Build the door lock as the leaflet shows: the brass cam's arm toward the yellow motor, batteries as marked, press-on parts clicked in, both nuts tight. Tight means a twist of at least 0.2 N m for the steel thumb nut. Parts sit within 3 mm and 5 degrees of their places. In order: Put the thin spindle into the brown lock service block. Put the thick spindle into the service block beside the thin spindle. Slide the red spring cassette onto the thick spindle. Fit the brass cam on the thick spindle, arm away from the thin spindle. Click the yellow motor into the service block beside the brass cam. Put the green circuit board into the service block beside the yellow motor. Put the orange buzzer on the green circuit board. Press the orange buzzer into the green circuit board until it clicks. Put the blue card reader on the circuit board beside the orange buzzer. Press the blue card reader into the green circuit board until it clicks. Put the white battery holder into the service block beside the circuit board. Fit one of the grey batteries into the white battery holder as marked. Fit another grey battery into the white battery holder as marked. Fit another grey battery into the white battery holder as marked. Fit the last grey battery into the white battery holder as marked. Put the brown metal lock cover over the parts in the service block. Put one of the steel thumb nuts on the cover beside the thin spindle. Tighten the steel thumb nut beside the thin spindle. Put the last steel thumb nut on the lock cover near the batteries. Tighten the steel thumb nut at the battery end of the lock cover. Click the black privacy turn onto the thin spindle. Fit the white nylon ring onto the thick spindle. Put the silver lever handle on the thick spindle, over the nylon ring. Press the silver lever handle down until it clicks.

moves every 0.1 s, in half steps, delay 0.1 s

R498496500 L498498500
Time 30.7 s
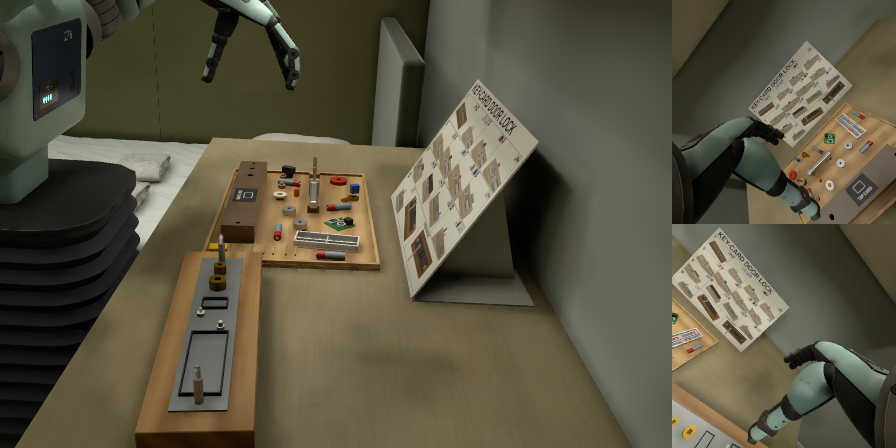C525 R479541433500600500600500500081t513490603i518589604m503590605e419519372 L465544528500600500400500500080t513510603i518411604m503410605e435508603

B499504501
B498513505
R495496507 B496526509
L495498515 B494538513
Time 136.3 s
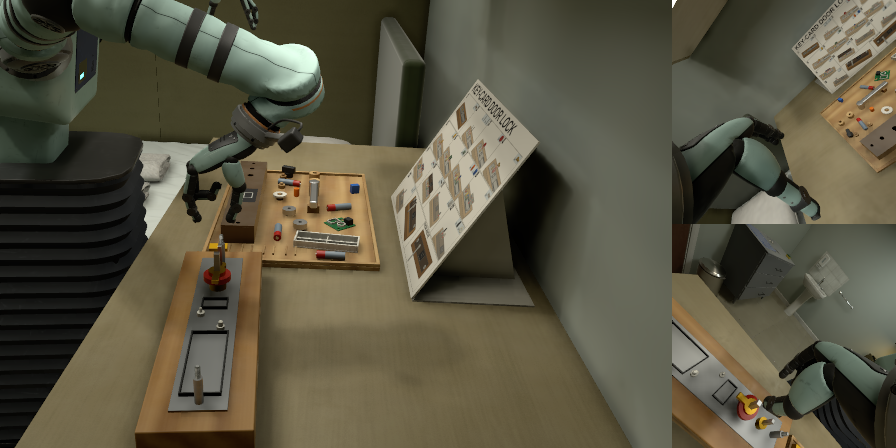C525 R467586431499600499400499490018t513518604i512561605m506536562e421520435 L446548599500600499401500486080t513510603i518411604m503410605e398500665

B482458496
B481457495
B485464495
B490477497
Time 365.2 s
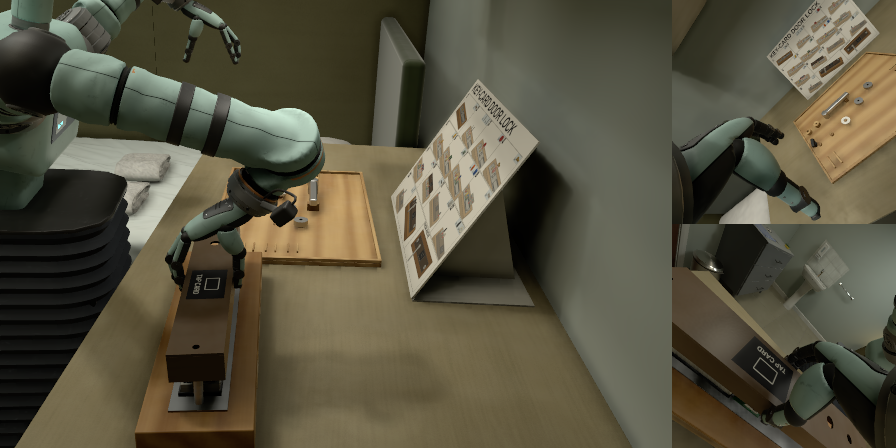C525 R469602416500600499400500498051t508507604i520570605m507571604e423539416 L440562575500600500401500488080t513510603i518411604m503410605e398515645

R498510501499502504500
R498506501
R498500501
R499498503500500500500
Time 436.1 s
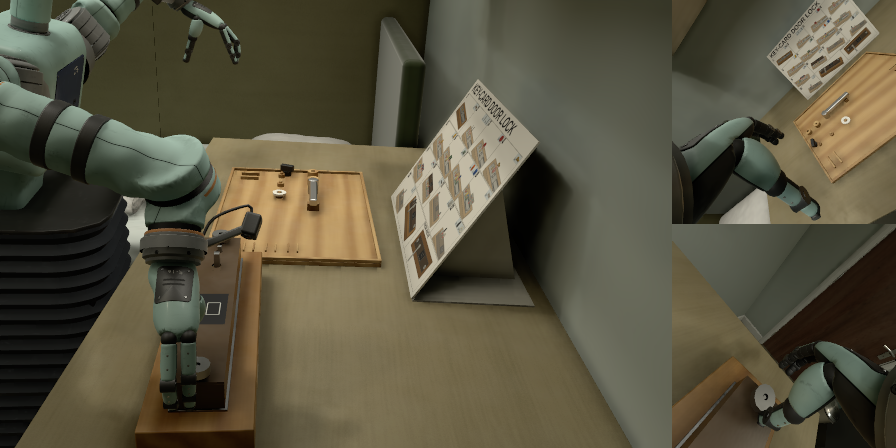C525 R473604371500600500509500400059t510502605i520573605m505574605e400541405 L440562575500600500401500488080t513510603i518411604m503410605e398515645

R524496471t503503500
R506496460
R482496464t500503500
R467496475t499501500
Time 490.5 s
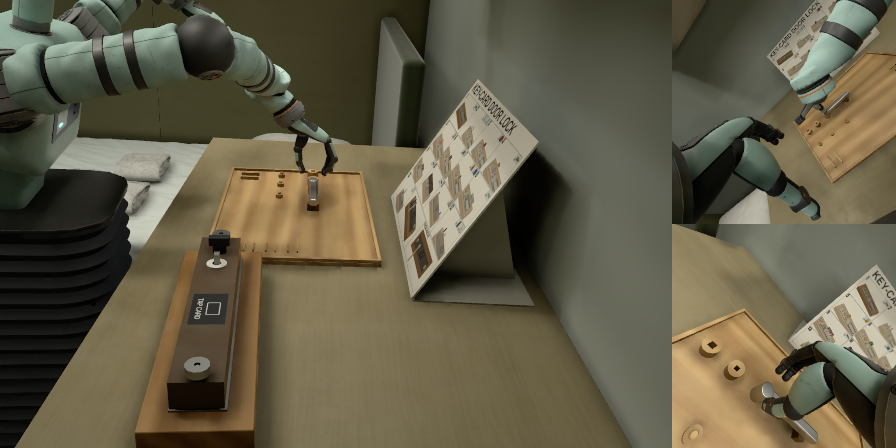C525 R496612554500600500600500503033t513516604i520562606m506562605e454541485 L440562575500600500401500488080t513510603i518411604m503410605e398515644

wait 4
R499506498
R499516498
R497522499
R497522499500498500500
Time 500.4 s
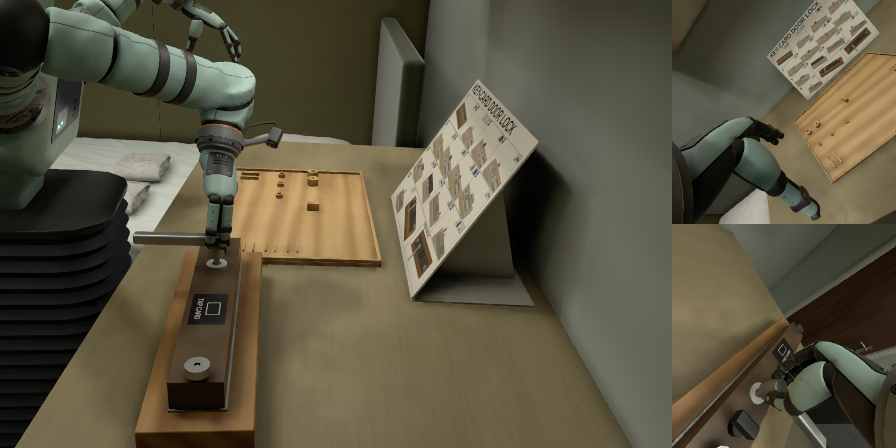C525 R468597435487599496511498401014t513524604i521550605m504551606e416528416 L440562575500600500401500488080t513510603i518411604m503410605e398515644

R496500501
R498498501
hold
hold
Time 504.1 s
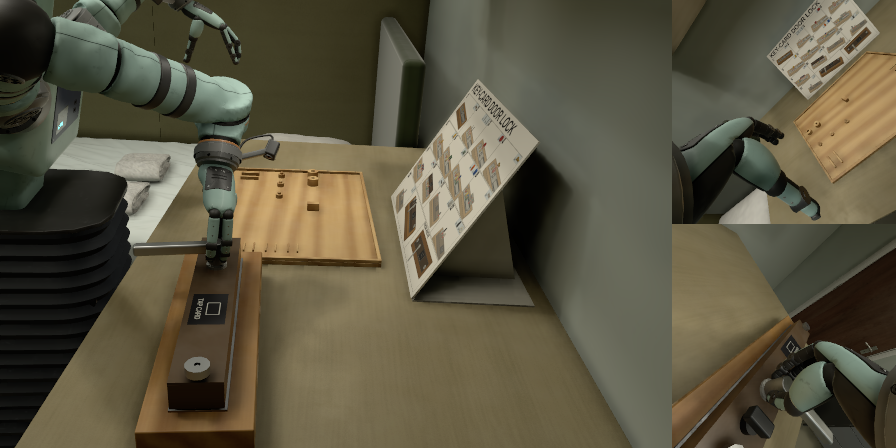C525 R468602436489599496513498401013t513525604i521550605m504552605e417530416 L440562575500600500401500488080t513510603i518411604m503410605e398515645

hold
Rt502514496i498492498m500492497
Rt501505499i499497499m500497499
Rt500499500i500501500m500501500
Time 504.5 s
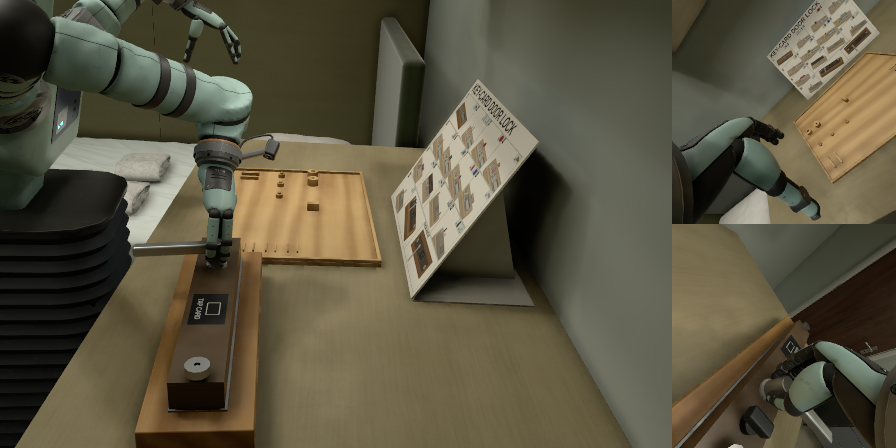C525 R468602436489599496513498401014t514525604i521551606m504552606e417530416 L440562575500600500401500488080t513510603i518411604m503410605e398515644

Rt499499500
Rt499499500i500502500m500502500
Rt500498500i500502500m500502500
Rt500495500i500507500m500507500
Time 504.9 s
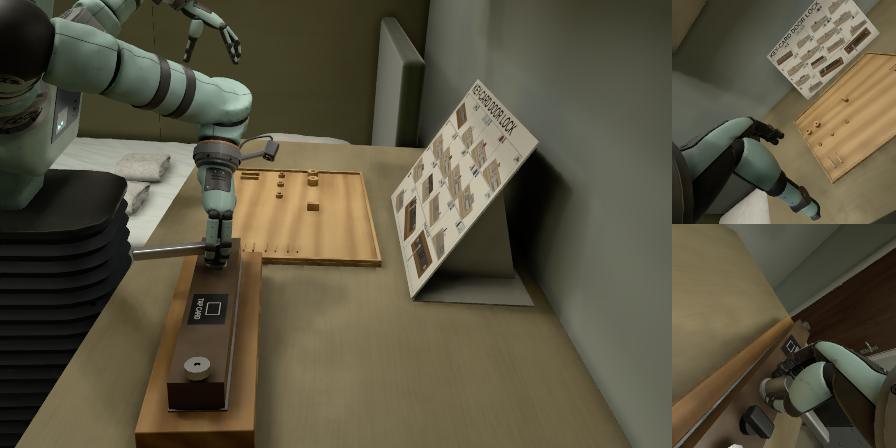C525 R467602436489599496513498401019t513522604i521553606m504554606e417530416 L440562575500600500401500488080t513510603i518411604m503410605e398515644

Rt499493500i499508500m501506500
Rt499496500i499506499
Rt500499500
R498492501t500501500i499500500
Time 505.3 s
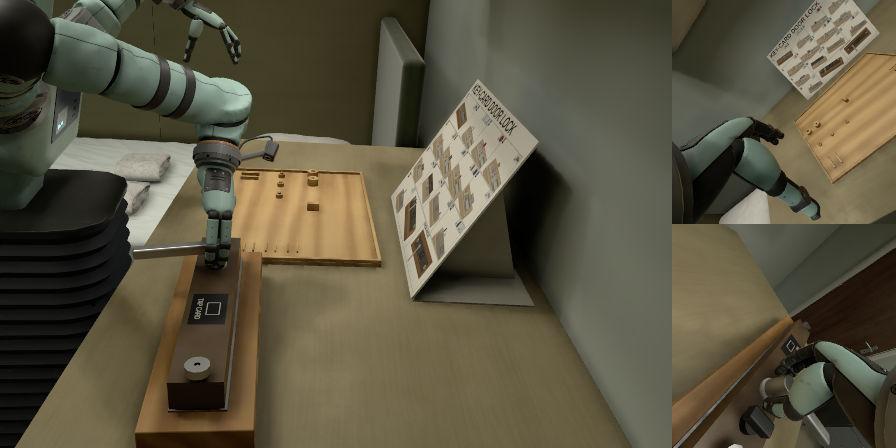C525 R467602436489599496513498401030t513517604i521560605m505560606e417530416 L440562575500600500401500488080t513510603i518411604m503410605e398515644

R498476501
R498458501
R498456501
R498466501
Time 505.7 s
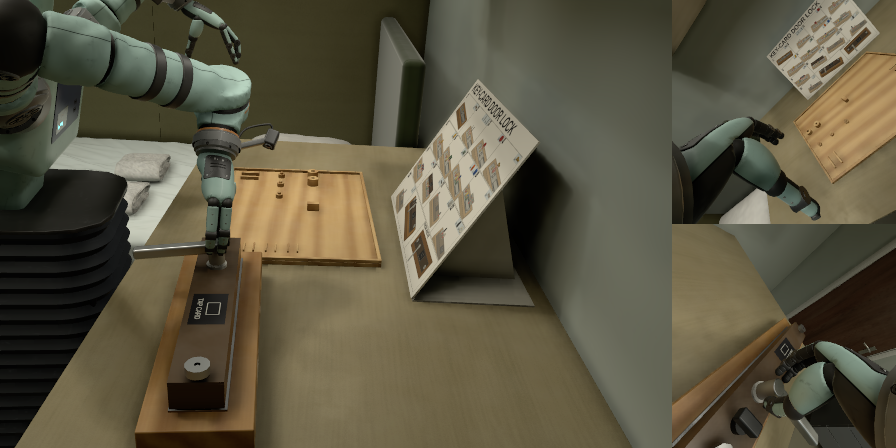C525 R467596436489599497513498401029t513518604i520560605m505560606e415529415 L440562575500600500401500488080t513510603i518411604m503410605e398515644

R498480501
hold
hold
hold
R496496501
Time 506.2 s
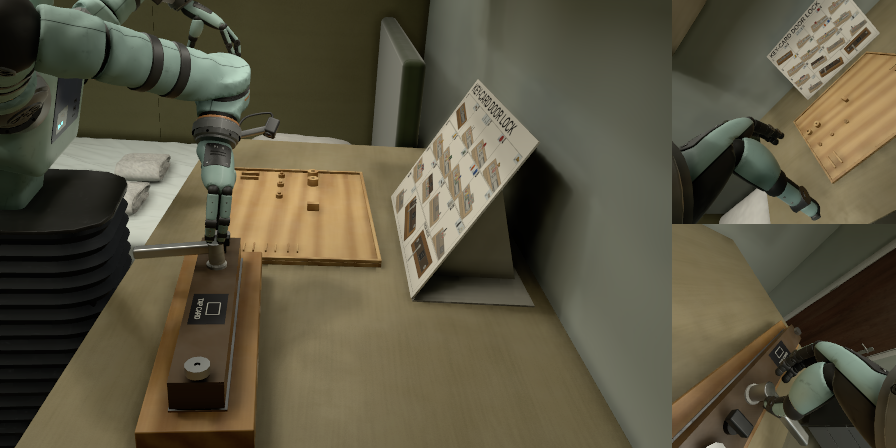C525 R467593436489599496513498401029t513518604i520560605m505560606e414528415 L440562575500600500401500488080t513510603i518411604m503410605e398515644

hold
hold
hold
Ri500502500m500500499
Rt500494502i499509502m500491494
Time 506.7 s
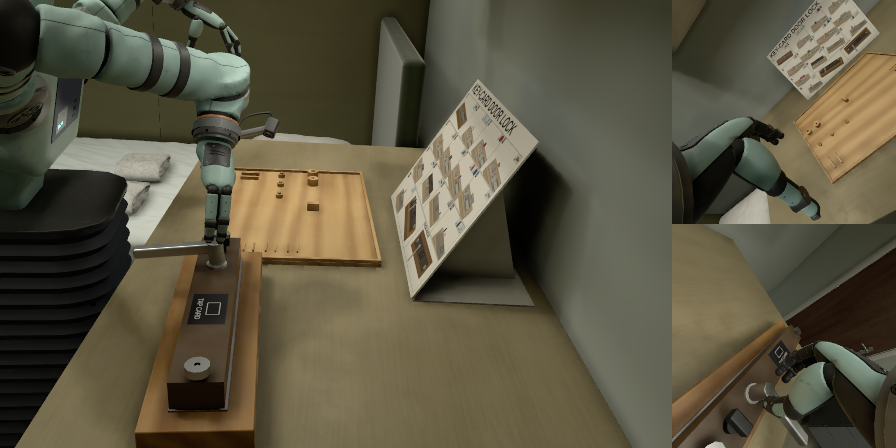C525 R467593436489599496513498401030t513518604i520560605m505560605e414528415 L440562575500600500401500488080t513510603i518411604m503410605e398515644

Rt500483501i497519501m499481482
Rt500476500i495524499m500478466
Rt500478498i495519497m501486467
Ri496511497
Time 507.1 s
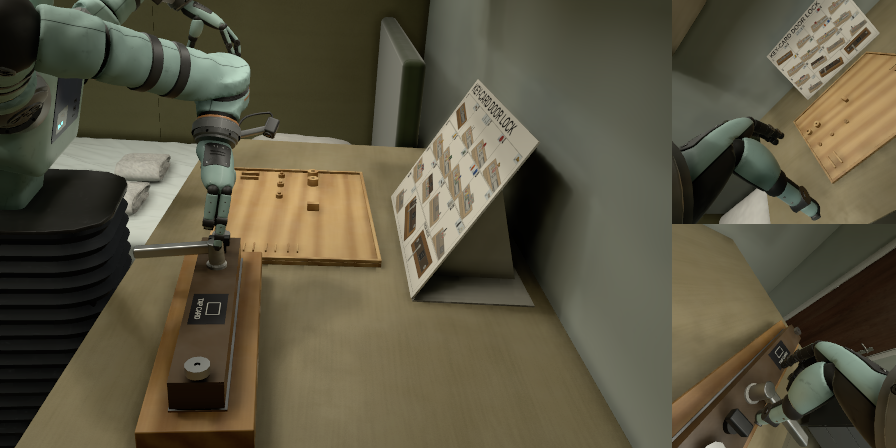C525 R467593436489599496513498401053t513496605i515585605m505537573e414528415 L440562575500600500401500488080t513510603i518411604m503410605e398515644

Rm500500490
hold
hold
Rt500509501i499495501m500500499
Rt500509501
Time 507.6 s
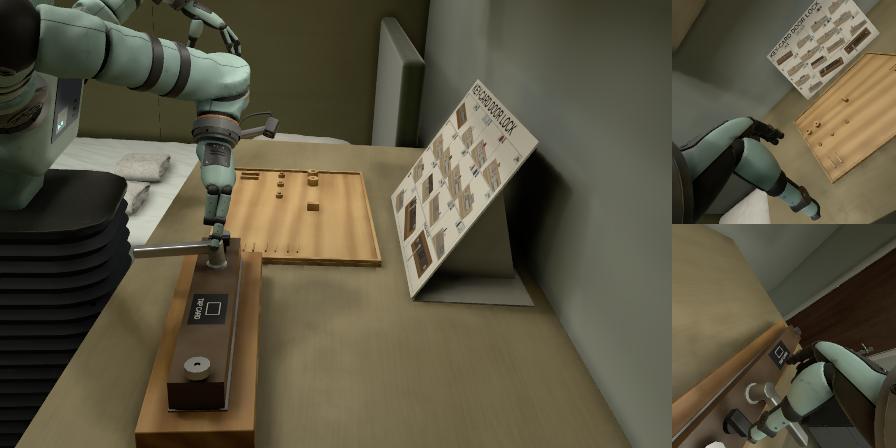C525 R467593436489599496513498401060t513490603i513589604m505537563e414528415 L440562575500600500401500488080t513510603i518411604m503410605e398515644

Ri500496501
Rt500505500i500493500
Rt500505500
Rt500505500i500495500
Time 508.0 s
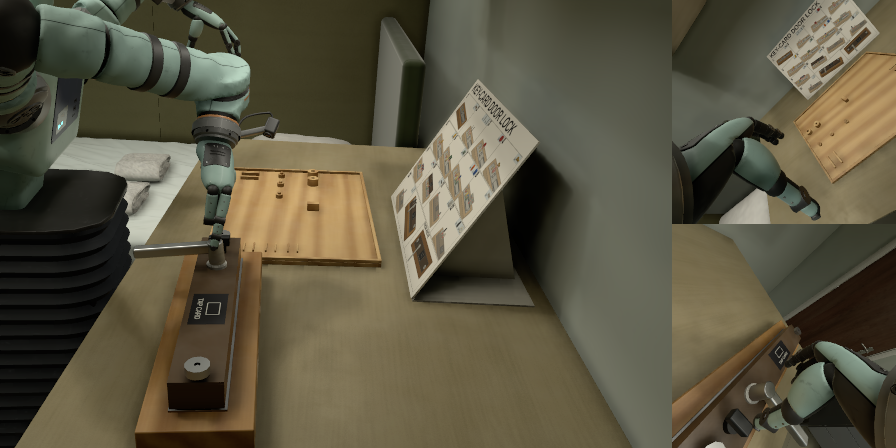C525 R467593436489599496513498401046t513500604i513580605m505536563e414528415 L440562575500600500401500488080t513510603i518411604m503410605e398515644

Rt500506500i500494500
Rt500505500i500494500
Rt500504500i500494500
Rt500504500i500494500
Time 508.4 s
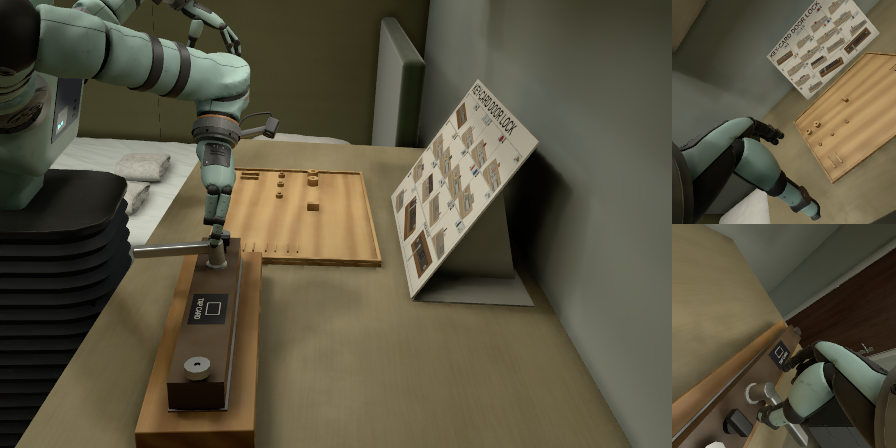C525 R467593436489599496513498401035t513507604i513572605m505536563e414528415 L440562575500600500401500488080t513510603i518411604m503410605e398515644

Ri500494500
Rt500503500i500494500
Rt500504500i500495500
Rt500504500i500495500
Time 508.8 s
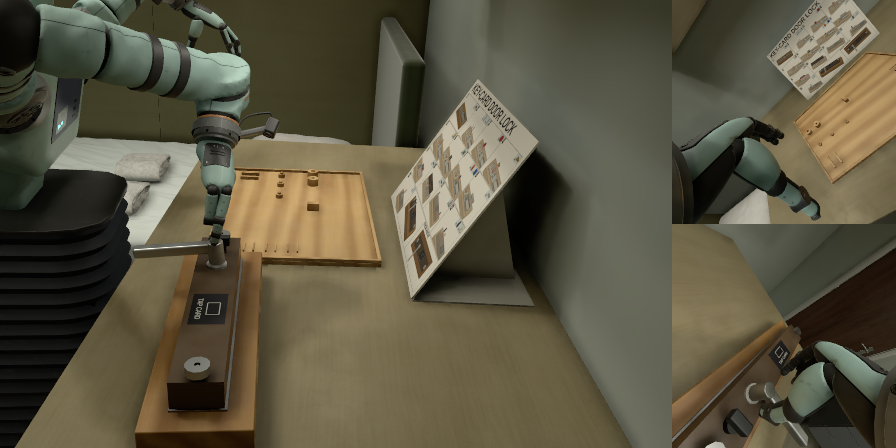C525 R467593436489599496513498401027t513511604i513565605m505536563e414528415 L440562575500600500401500488080t513510603i518411604m503410605e398515644

Rt500504500i500495500
Rt500504500i500495500
Rt500504500i500496500
Rt500504500i500496500
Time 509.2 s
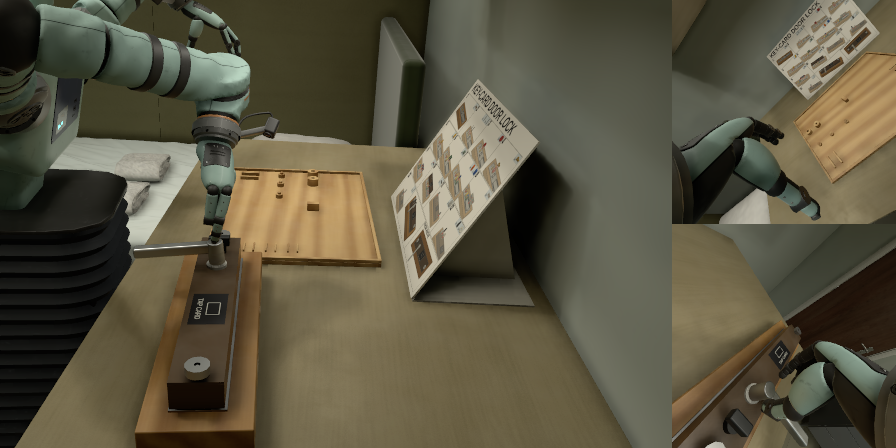C525 R467593436489599496513498401020t513516604i513560605m505536562e414528415 L440562575500600500401500488080t513510603i518411604m503410605e398515644

Rt500504500i500496500
Rt500504500i500496500
Rt500504500i500495500
Rt500504500i500495500
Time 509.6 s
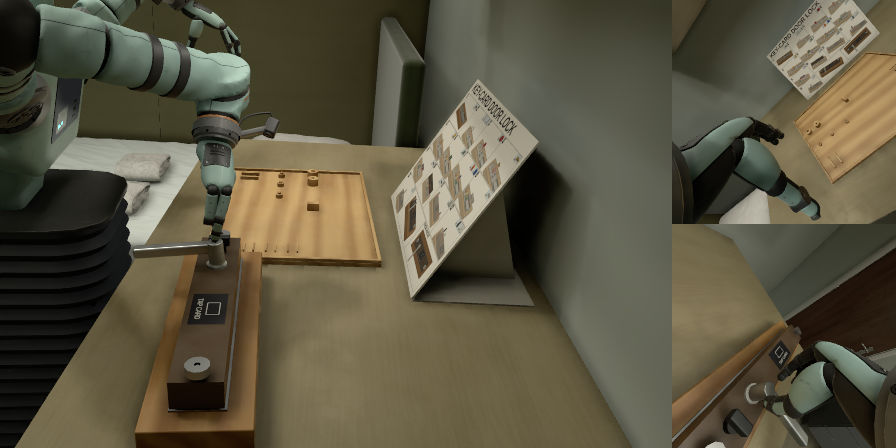C525 R467593436489599496513498401013t513520605i513555605m505536562e414528415 L440562575500600500401500488080t513510603i518411604m503410605e398515644

Rt500505500i500495500
Rt499505500i500495500
Rt500505500i501495500
Rt500505500i501495500
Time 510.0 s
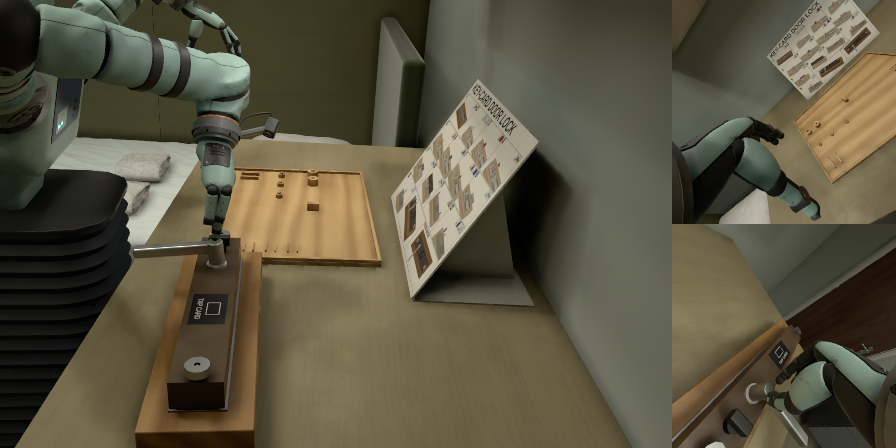C525 R467593436489599496513498401005t513525605i513549606m505536562e414528415 L440562575500600500401500488080t513510603i518411604m503410605e398515644

Rt500505500i501495500
Rt500505500i500495500
Rt500505500i500496500
Rt500505500i500497499
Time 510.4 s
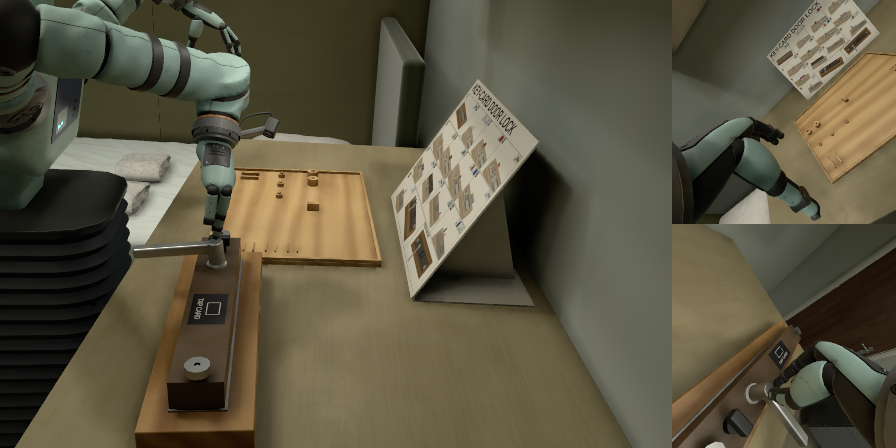C525 R467593436489599496513498401000t513531605i514544606m505536562e414528415 L440562575500600500401500488080t513510603i518411604m503410605e398515644

R496496501501500496500t500505500
R494496500504500486500t500504499i501496499
R493500498505502484500i500499500m500500499
R496506499504502488500
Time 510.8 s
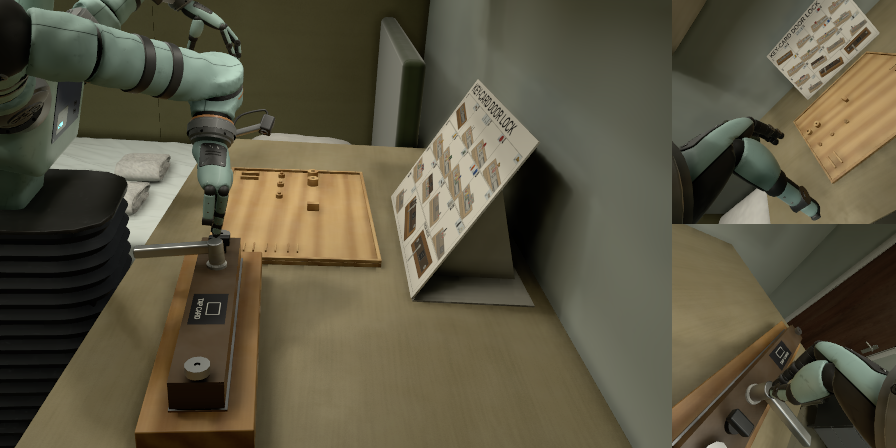C525 R467594436497600499512499401000t513533605i514542605m505536562e411530413 L440562575500600500401500488080t513510603i518411604m503410605e398515645

R496510501502500493500t500507498i500496499m500500498
R498512501m500500498
R498514501m500500497
R496518499t501515494i502487494
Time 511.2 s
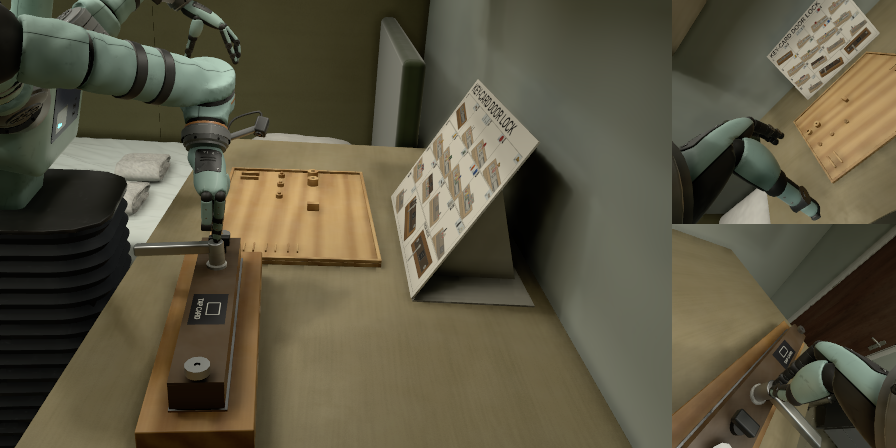C525 R467595436500600499512499401000t513533605i514542605m505537560e411531412 L440562575500600500401500488080t513510603i518411604m503410605e398515644

R495524497t503525489i505478488m500500497
R497530497t503529486i504474485
R498530494t502523490i502477488m500500497
Ri503479489
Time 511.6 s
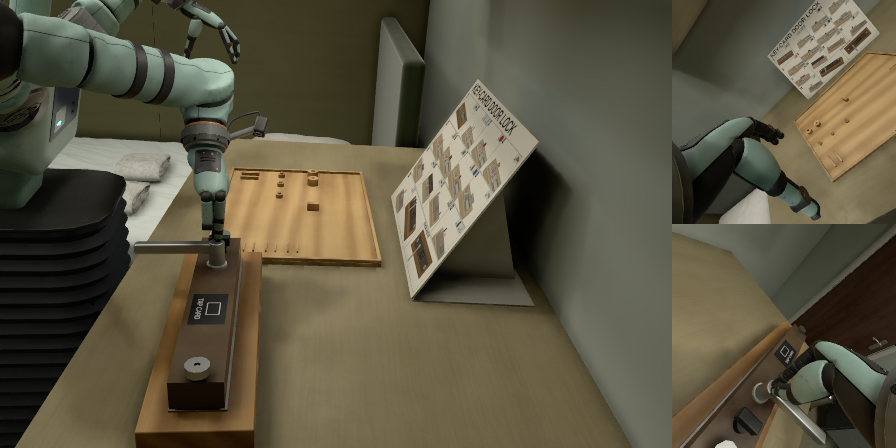C525 R467596437502600499512499401000t511535604i515541605m505537557e411531412 L440562576500600500401500488080t513510603i518411604m503410605e398515644

R495526491t502506498i500495498m500501498
R495516491t502501500i499500500m500500502
R496500493t502507498i500495498m500500504
R494476496t503515495i502489496m500500503
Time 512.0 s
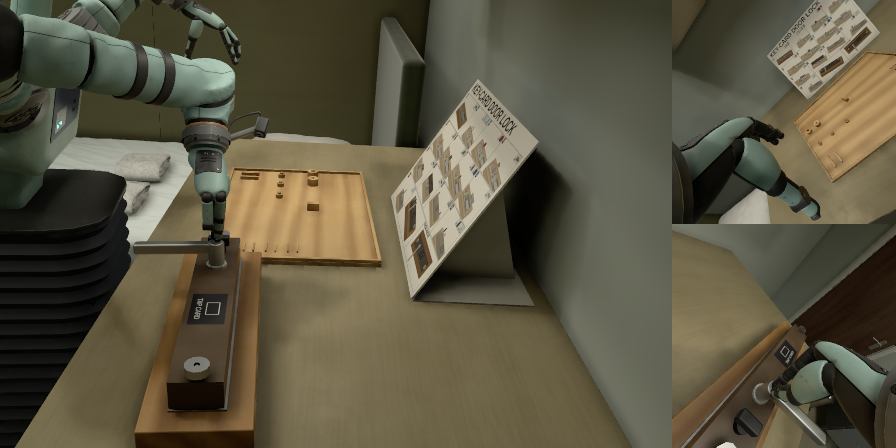C525 R467596436500600500512500401000t511532605i514540604m505537557e411531412 L441563575500600500401500488080t513510603i518411604m503410605e398516644

R494466496t505530485i505474484m500500499
R494476500t505528486i505476486
Rt505512496i502491496m500500497
Rt505493503i498511504m501500500
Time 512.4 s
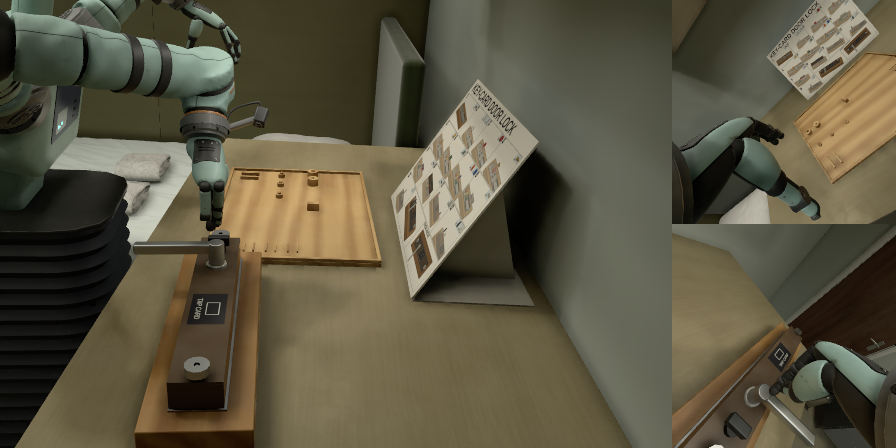C525 R467592436500600500512500401000t508545600i516530600m505537556e409531411 L440562575500600500401500488080t513510603i518411604m503410605e398515644

Rt505495503i499508504m500499502
Rt507519490i502484490m500500501
Ri503483489m500500498
Rt505492503i498509503
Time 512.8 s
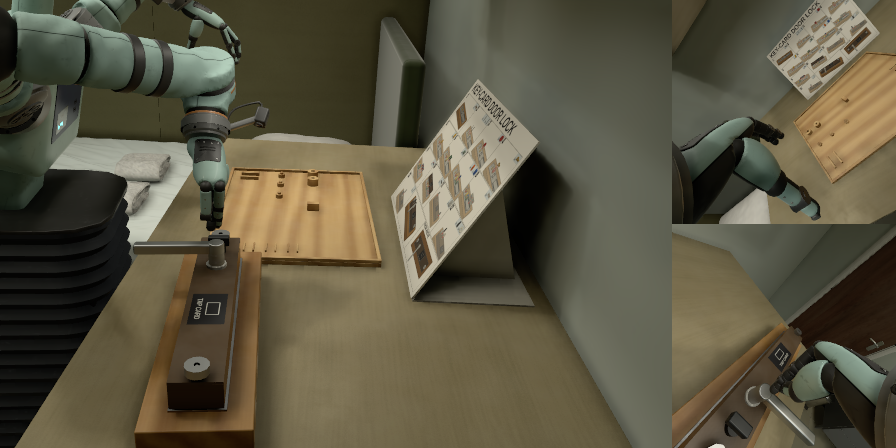C525 R467592436500600500512500401000t508546600i516530600m505537557e409531412 L440562575500600500401500488080t513510603i518411604m503410605e398515644

Ri498513505m500499501
Rt504495503i499507503
R498496501i500506502
R498494501
R498478501t504489503i499513505m500500501
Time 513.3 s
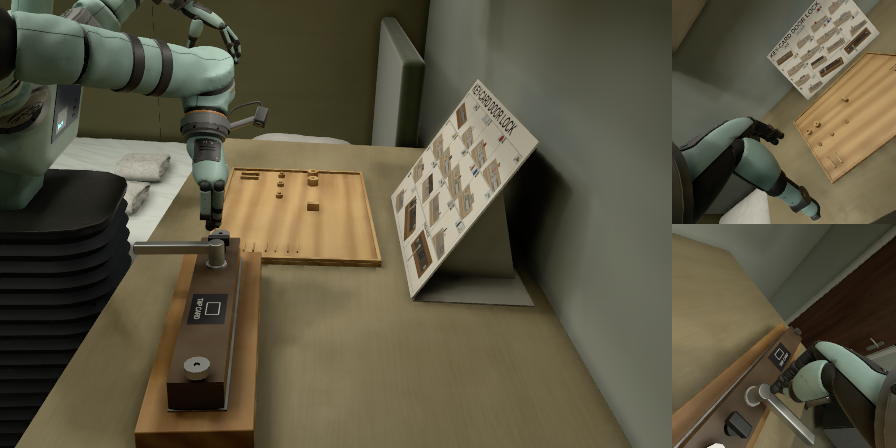C525 R467592436500600500512500401000t507542602i516533601m505537557e409531412 L440562575500600500401500488080t513510603i518411604m503410605e398515644

R496460501t503474504i499529507m500499503
R491440505t503463503i499540505m500500505
R485428511t503468500i499533500
R466432530t502481499
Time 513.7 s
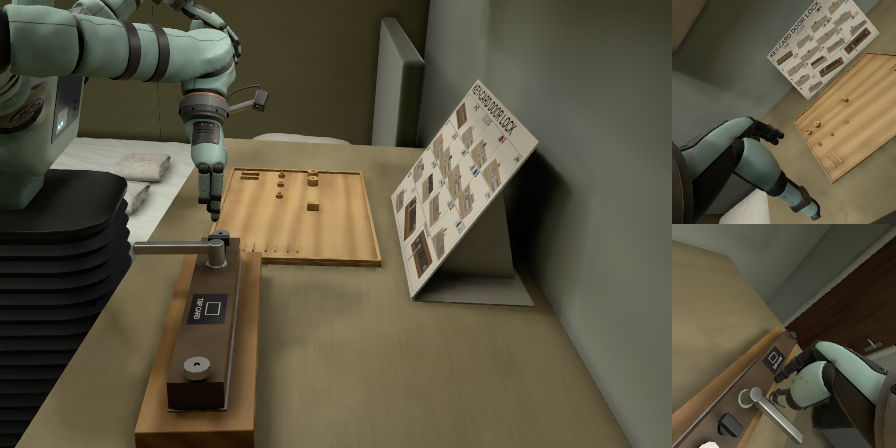C525 R466582436500600500512500401023t510515606i515565607m505536561e407529411 L440562575500600500401500488080t513510603i518411604m503410605e398515644

R446444547i499507499
R438452554t501497500i499502500
R435456557i499500500
R439462552
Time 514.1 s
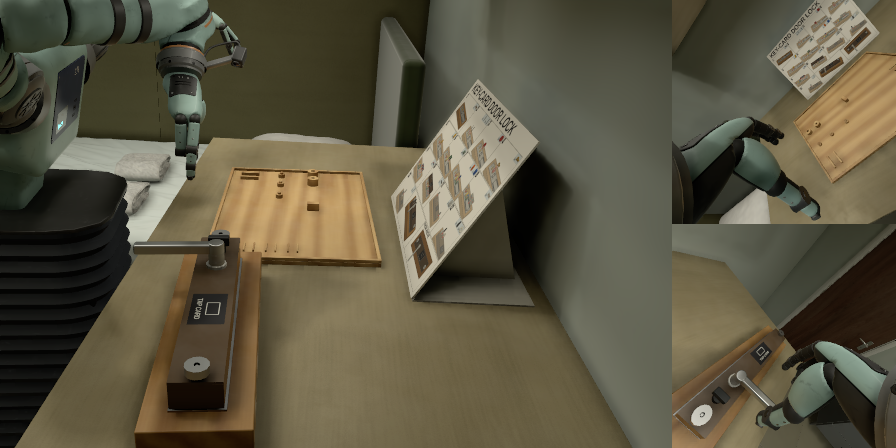C525 R455570446500600500512500401042t512502605i514576606m505537562e405524413 L440562575500600500401500488080t513510603i518411604m503410605e398515644

R449468542t501501500i499499500
R464478531i499500500
R475484519
R486490509
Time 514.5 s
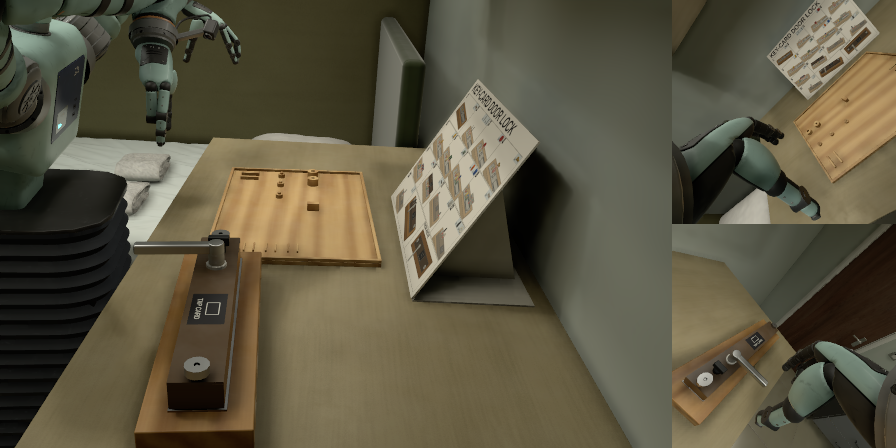C525 R445565455500600500512500401041t512503605i513576606m505537562e405519415 L440562575500600500401500488080t513510603i518411604m503410605e398515644

hold
R496498501
hold
hold
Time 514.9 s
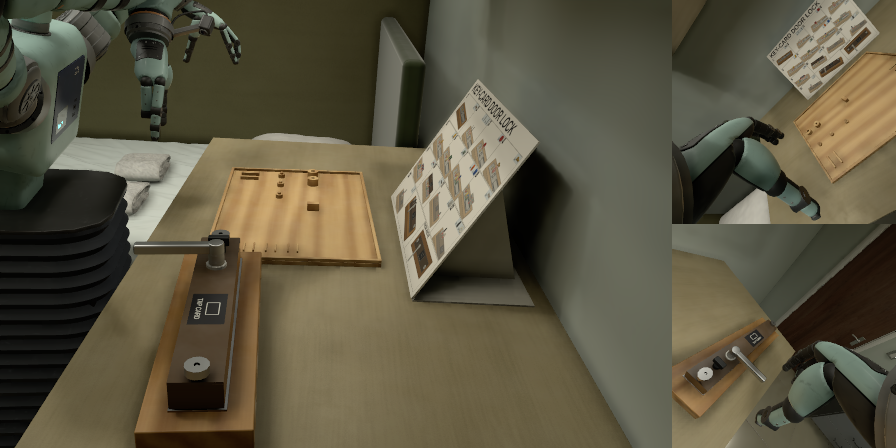C525 R444564456500600500512500401041t512503605i513576606m505537562e405519416 L440562575500600500401500488080t513510603i518411604m503410605e398515644

hold
hold
hold
hold
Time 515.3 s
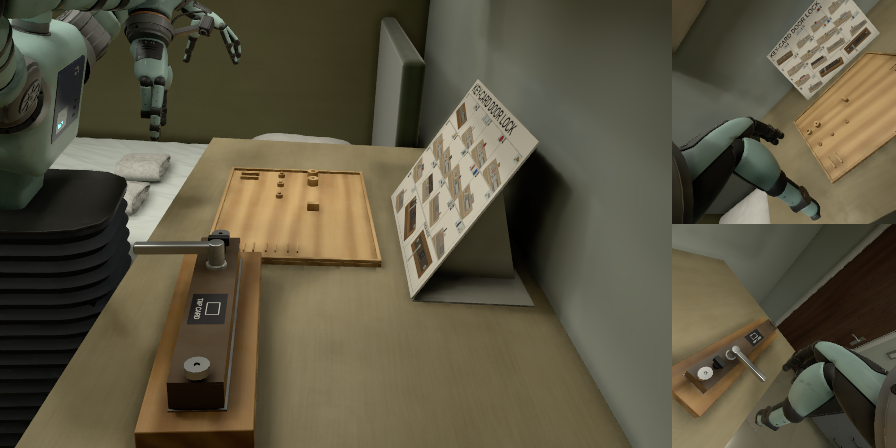C525 R444564456500600500512500401041t512503605i513576606m505537562e405519416 L440562575500600500401500488080t513510603i518411604m503410605e398515644

hold
hold
hold
hold
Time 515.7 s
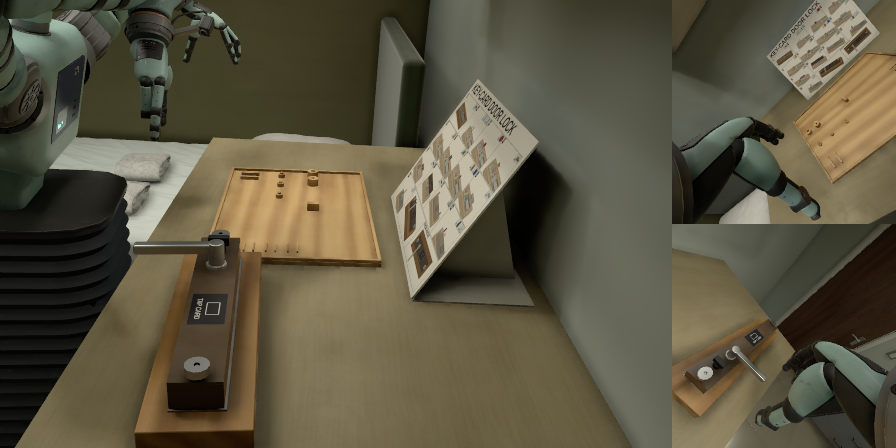C525 R444564456500600500512500401041t512503605i513576606m505537562e405519416 L440562575500600500401500488080t513510603i518411604m503410605e398515644

done
